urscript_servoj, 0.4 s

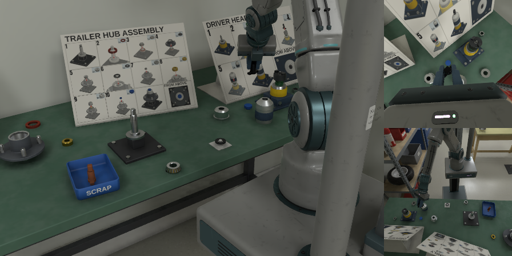R joints 33 31 2 107 -29 10 -145, 570 -335 177, 43 -34 -84, -64 -77 -1, 17. Torso joints 543. Camera -346 613 648, 70 -53 -47, -61 -79 -2
servoj([0.5839, 0.5399, 0.0361, 1.8723, -0.4986, 0.1756, -2.5389])
rq_move(216)
set_torso([0.543])

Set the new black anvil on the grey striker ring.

servoj([0.8149, 0.6528, 0.1565, 1.6801, -0.4880, 0.2555, -2.6441])
rq_move(255)
